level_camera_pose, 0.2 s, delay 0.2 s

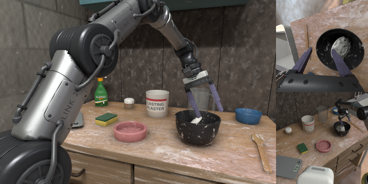R 249 188 595, 36 91 -23, -76 42 49, 67. Camera 1161, 0 20 98, 100 0 0
R562547399536591477424542549067

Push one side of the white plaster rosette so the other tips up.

R558545402544585471428552546068
